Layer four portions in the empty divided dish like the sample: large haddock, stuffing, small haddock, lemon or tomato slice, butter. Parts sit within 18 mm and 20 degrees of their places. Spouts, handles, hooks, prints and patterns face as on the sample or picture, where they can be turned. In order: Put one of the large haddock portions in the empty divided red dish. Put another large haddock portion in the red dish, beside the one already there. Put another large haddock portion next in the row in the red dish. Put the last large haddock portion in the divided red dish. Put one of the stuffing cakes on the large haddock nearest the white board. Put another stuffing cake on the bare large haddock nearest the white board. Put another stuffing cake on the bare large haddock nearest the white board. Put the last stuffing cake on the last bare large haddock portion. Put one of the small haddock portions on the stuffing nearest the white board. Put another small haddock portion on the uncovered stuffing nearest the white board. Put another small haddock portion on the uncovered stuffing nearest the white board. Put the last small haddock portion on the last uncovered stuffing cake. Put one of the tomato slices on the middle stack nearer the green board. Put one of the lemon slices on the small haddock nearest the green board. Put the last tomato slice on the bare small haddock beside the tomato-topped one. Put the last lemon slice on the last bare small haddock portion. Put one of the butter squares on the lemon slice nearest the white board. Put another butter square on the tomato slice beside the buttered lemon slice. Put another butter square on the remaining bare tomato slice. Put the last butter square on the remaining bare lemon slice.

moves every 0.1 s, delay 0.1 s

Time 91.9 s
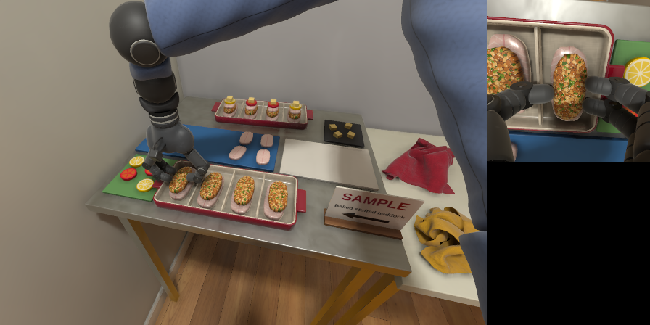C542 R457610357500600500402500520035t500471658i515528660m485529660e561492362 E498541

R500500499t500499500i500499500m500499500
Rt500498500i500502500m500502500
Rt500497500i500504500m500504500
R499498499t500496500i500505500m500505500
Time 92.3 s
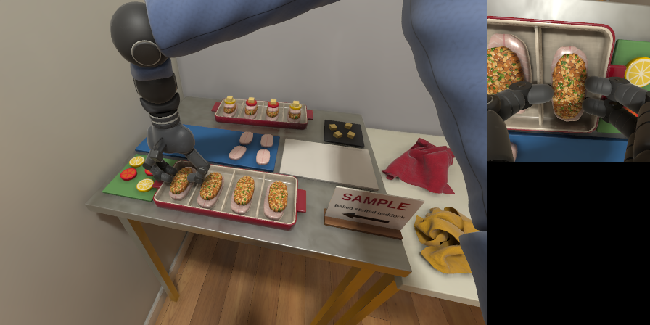C542 R457610357500600500402500520037t500469659i515529660m485529660e562492362 E498541

R499496499t500495501i500505501m500505501
R499491499
R501487500i500502501
R509483508e511484491
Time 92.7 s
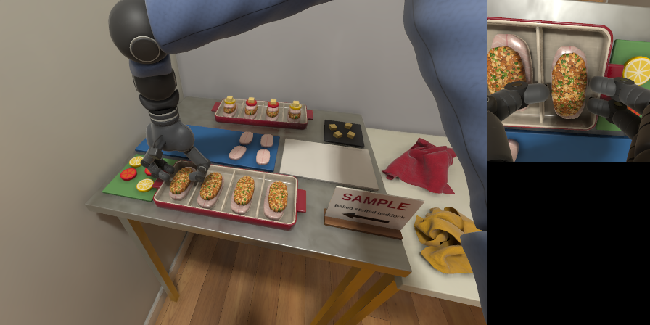C542 R457608357500600500402500520048t500464660i515534660m485534661e562491361 E498541

R519483518e517473484
R530488527500502500500e527480487
R536495532500504500500e533496494
R539501536500507500500e535506499
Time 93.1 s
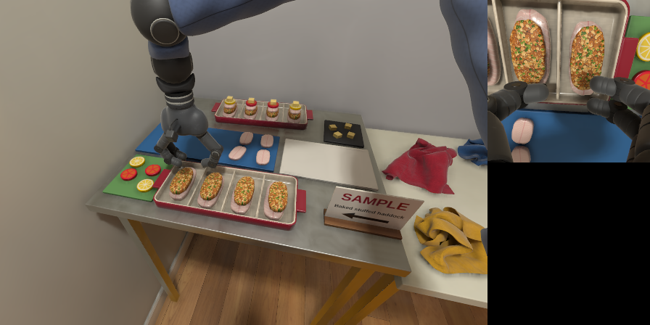C542 R467603367500600500402500522048t500464660i515535661m485535661e569483356 E498541

R538503536500509500500e532509500
R538504536500510499500e530509500
R537506534501511499500e527510500
R532508529501511499500e523511500
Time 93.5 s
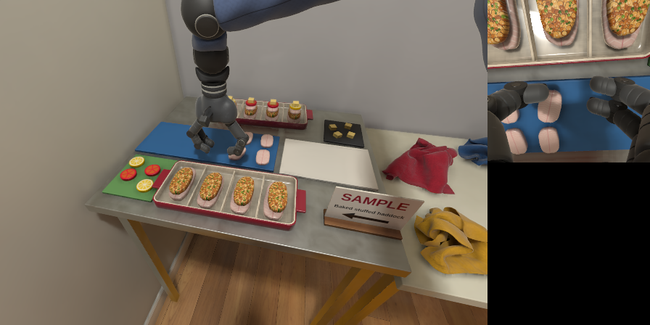C542 R484605383500600499406500535048t500464660i515535661m485535661e584485355 E498541

R526510523501509499500e518512502
R516512515501507499500e510512504
R507511507501505500500e505510504
R501507501501503500500
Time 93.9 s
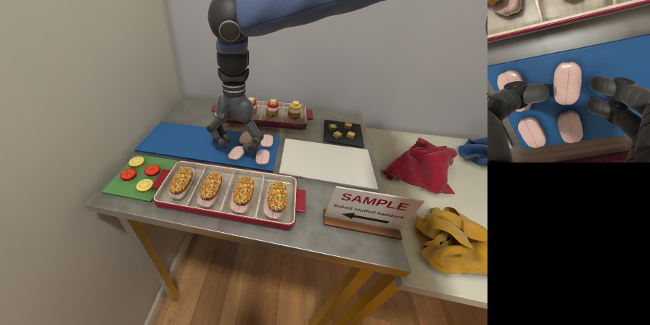C542 R494609392500600499411500546048t500464660i515535661m485535661e591489356 E498541

hold
hold
hold
R500504499t500503499i500497499m500497499
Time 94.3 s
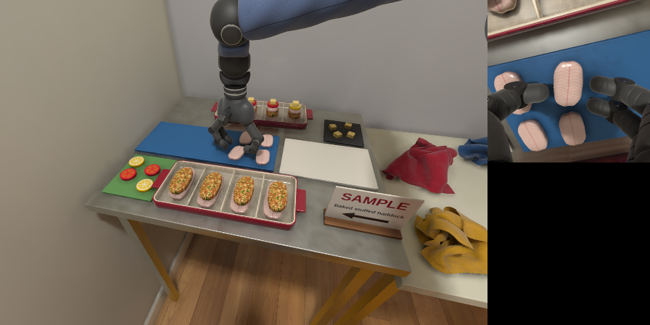C542 R494610392500600500412500548048t500464660i515535661m485535661e592491356 E498541

R500509500t500502499i500499499m500499499
R500510500t500502499i500498499m500498499
R499507499500501499500
Ri500499500m500499500
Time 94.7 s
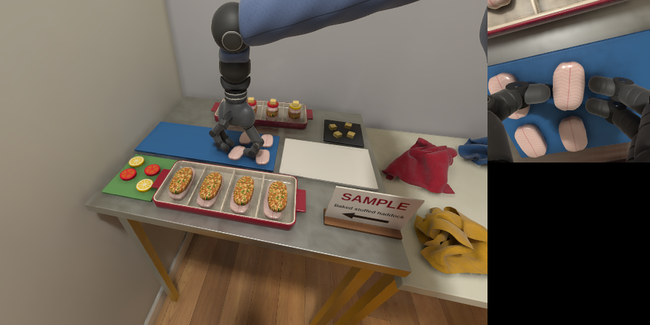C542 R494614392500600500412500548044t500466659i515533660m485533660e592493357 E498541

R499500499500500500500
R499499499
hold
hold
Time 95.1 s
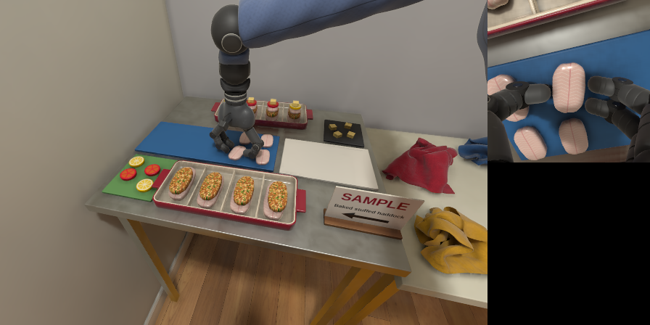C542 R494615392500600500412500548043t500466658i515532660m485532660e592493358 E498541

hold
Rt500506500i500495500m500495500
hold
Rt500505500i500495500m500495500
Rt500503500i500495500m500495500
Rt500499500i500499500m500499500
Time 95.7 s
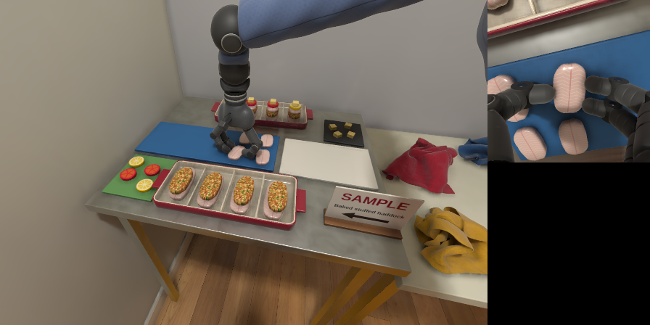C542 R494615392500600500412500548034t500471659i515528660m485528660e592493358 E498541

Rt500501499i500499499m500499499
Rt500503498i500498499m500498499
Rm500498499
Rt500504498i500496499m500496499
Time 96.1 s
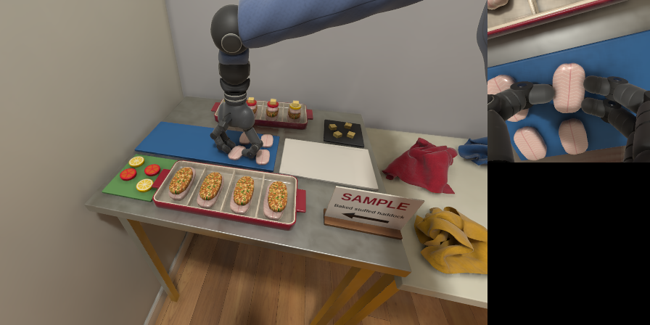C542 R494615392500600500412500548034t500471658i515527660m485527660e592493358 E498541

hold
hold
R499495499t500504499
R500491498
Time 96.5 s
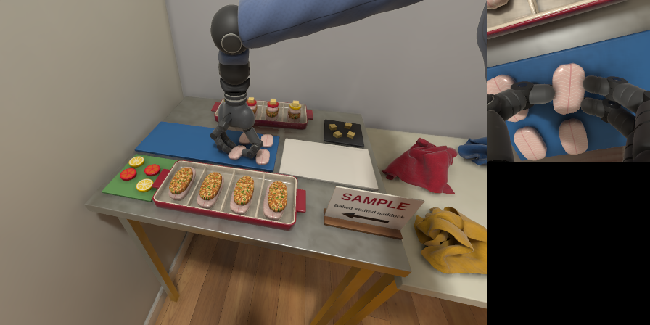C542 R494615392500600500412500548033t500471658i515526660m485527660e592493358 E498541

R502482494
R506476487e510486490
R514475473500498500500e520484485
R521479459500496500500e530487482
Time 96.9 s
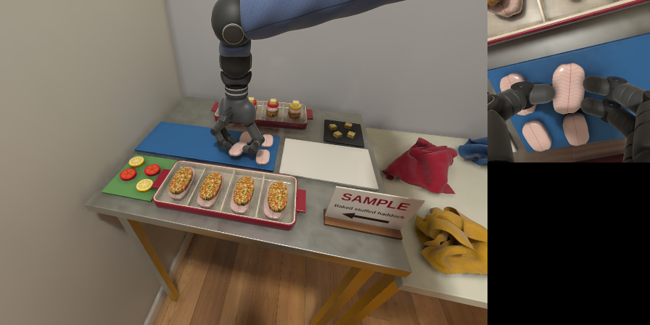C542 R496609389500600500412500548033t500471659i515526660m485527660e594489355 E498541

R525485452500493500500e534491481
R526490450499491500500e533494482
R526492449499490499500e532494482
R525494449499489499500e531495481
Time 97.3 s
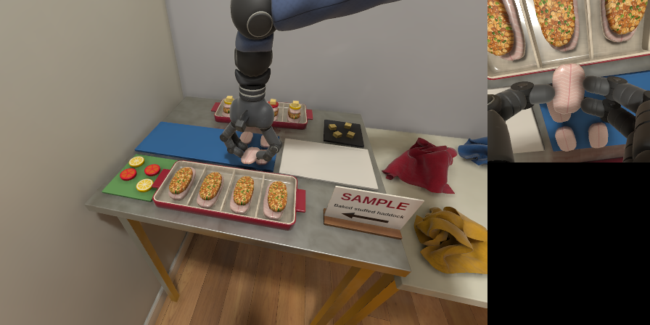C542 R506602371500600501408499540033t500471659i515526660m485527660e608484347 E498541

R524497451499489499500e530498483
R523502454499490499500e528502486
R518509465499492500500e521506492
R512514477498494500500e513509498
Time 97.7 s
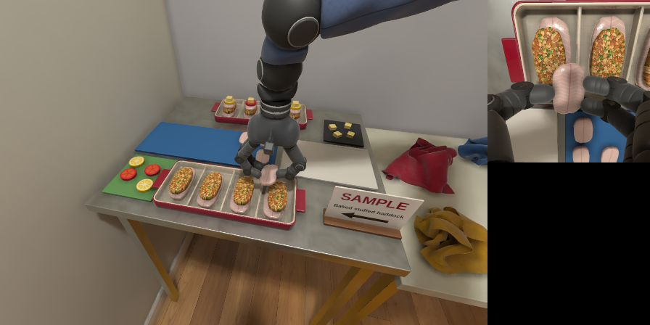C542 R517601351500600501403500525033t500471659i515526660m485527660e620482339 E498541

R505514488
R500509495
R499504498
hold
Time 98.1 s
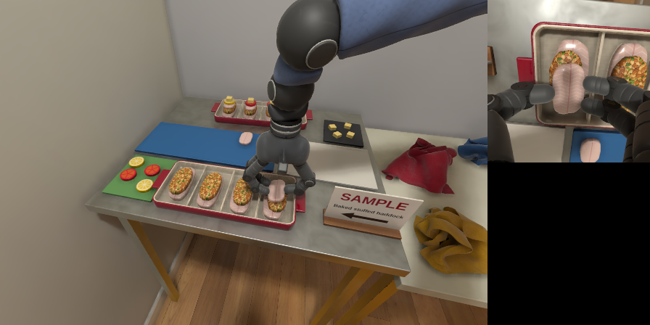C542 R520607345500600500402500520033t500471659i515526660m485527660e622485340 E498541

hold
hold
Ri500497499m500497499
R499500499t500501500i500499500m500499500
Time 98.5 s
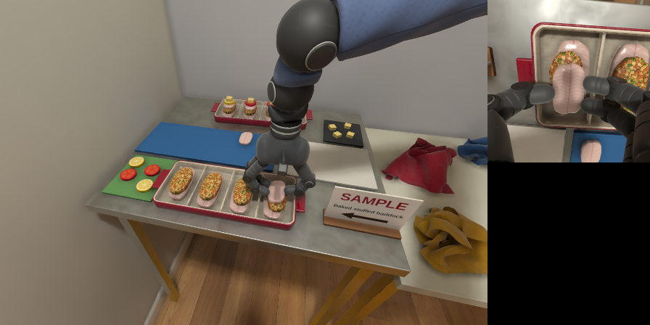C542 R520608345500600500402500520033t500471659i515526660m485527660e622485340 E498541

Rt500499500i500501500m500501500
R499499499t500498500i500502500m500502500
R499498499t500496500i500504500m500504500
R499496499t500496500i500505500m500504500
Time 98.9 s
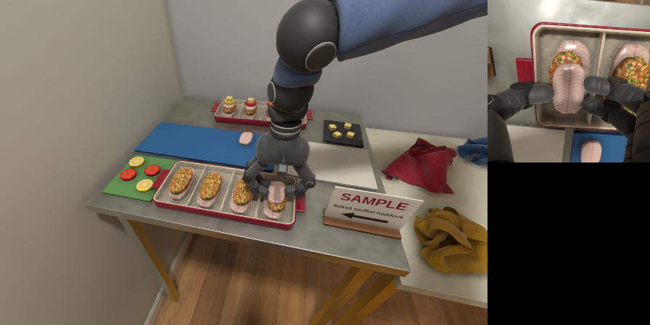C542 R520608345500600500402500520035t500470659i515528660m485528660e622485340 E498541

R499492499
R499488501
R497484511m500501500
R495483523501499500500
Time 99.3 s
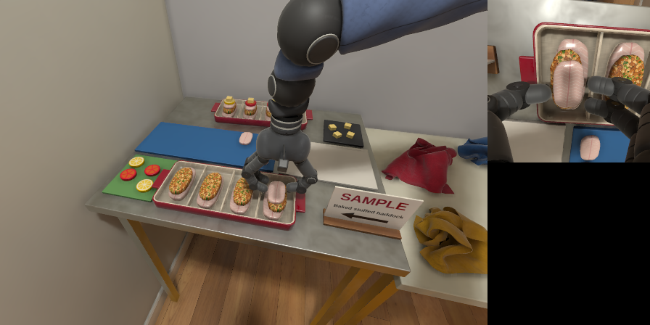C542 R520604346500600500402500520042t500467659i515532660m485531660e623484339 E498541

R493490534e494498502
R493498541e490502507
R492503544e488506511
R492505544500499500500e487509513
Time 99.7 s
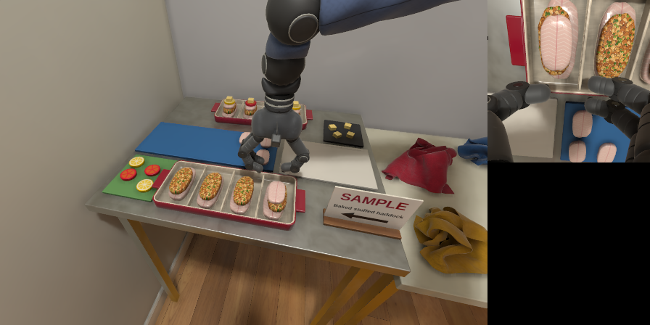C542 R518601361500600500402500519043t500466659i515532660m485532660e620483340 E498541

R493507544e486509513
R493509542
R493511536
R494512530
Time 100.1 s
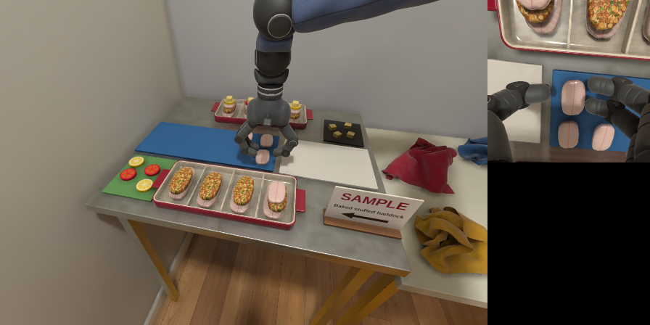C542 R515605380500600498402500518043t500466659i515532660m485532660e614486345 E498541

R496513519502499500500
R497511508
R499506501
R499501499
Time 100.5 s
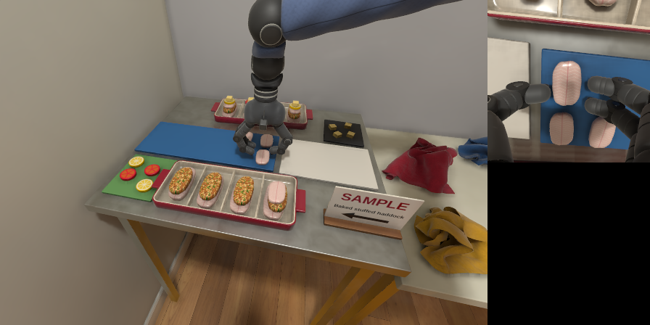C542 R513610387500600500402500517043t500466659i515532660m485532660e611490349 E498541

R499499499
hold
R499500499
R500504499
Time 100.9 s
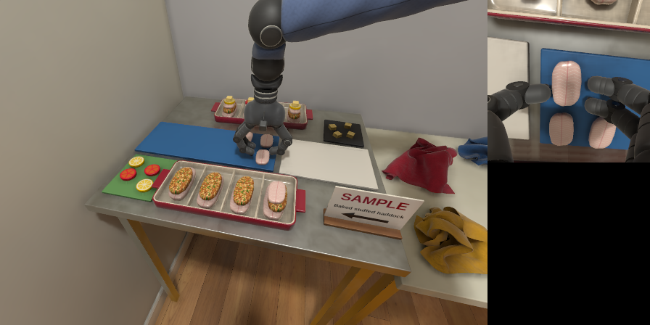C542 R513611387500600500402500517043t500466659i515532660m485532660e611491349 E498541

R501508499e500504502
R501509500
R500507500
R499503499
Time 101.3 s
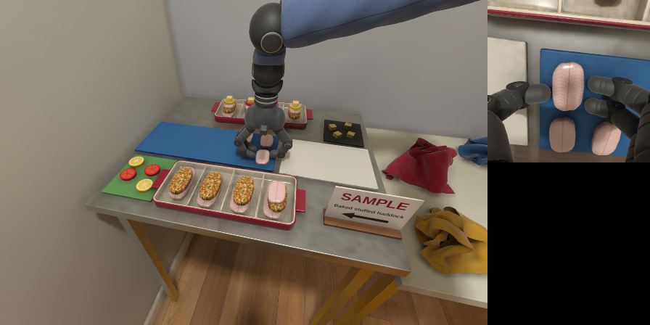C542 R514614387500600500402500517043t500466659i515532660m485532660e610492350 E498541

hold
hold
R499499499t500506500i500495500m500495500
hold
Rt500505500i500495500m500495500
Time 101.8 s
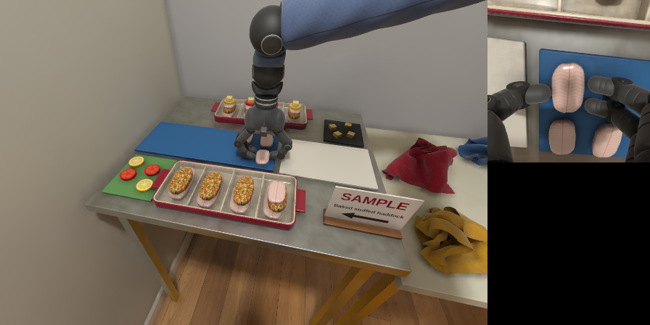C542 R514615387500600500402500517041t500468659i515531660m485531660e611492350 E498541

Rt500503500i500495500m500495500
Rt500499499i500499499m500499499
Rt500501499i500498499m500498499
Rt500503497i500498498m500497498
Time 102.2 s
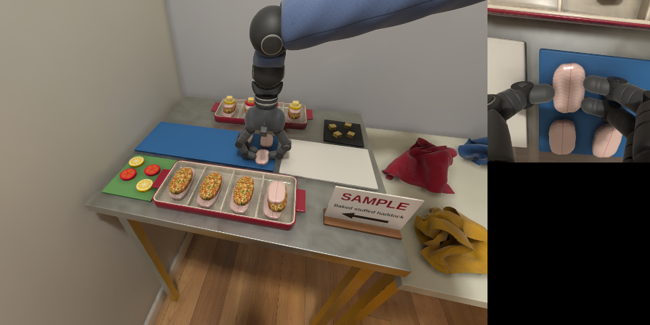C542 R514615387500600500402500517033t500471659i515527660m485527661e611492350 E498541

Ri500498499m500498499
Rt500505498i500497499m500496499
hold
hold
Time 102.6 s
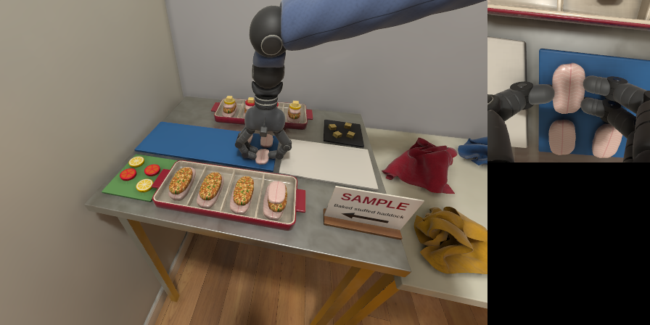C542 R514615387500600500402500517033t500471658i515527660m485527660e611493350 E498541

R499495499i500496499
R499491498
R497482494
R494476487500501499500
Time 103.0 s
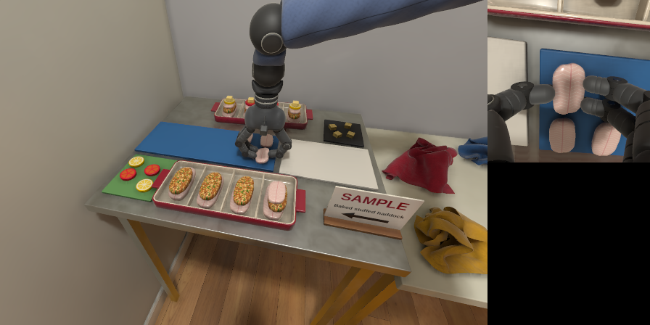C542 R514613387500600500402500517032t500471658i515526660m485527660e611492350 E498541

R488474472e497485493
R483478458e496485493
R480483451e495487495
R479489449e492491498
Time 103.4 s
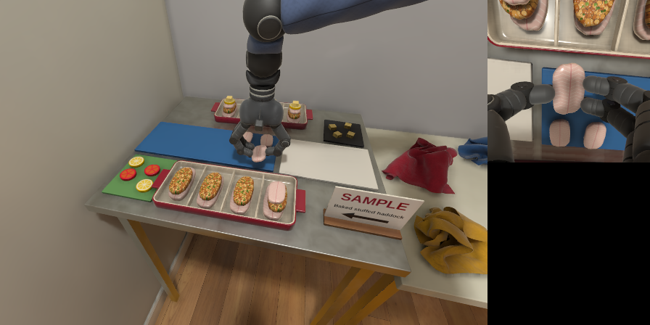C542 R510604376500600501402500518032t500471658i515526660m485527660e610485347 E498541

R479495450499501500500e490494501
R480500453e488497503
R485508463e489503506
R490514475e492508509
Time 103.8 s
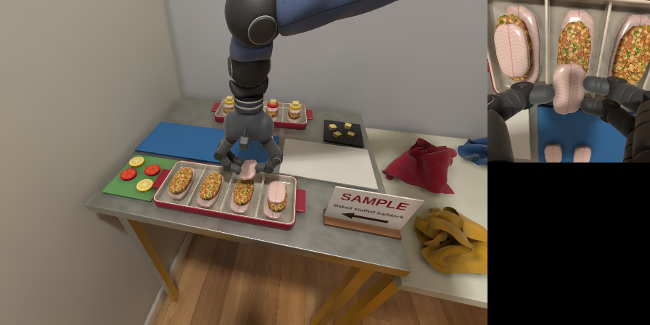C542 R502602356501600501402500519032t500471658i515526660m485527660e604481346 E498541

R494514487e496510508
R497509495
R499504498
R499500499500501500500
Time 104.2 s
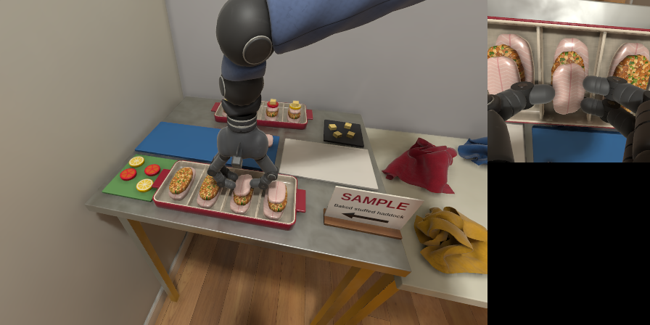C542 R499607349501600500402500519032t500471658i515526660m485527660e601483349 E498541

hold
R499499499500500500500
Rt500503499i500497499
Rt500501500i500499500m500499500
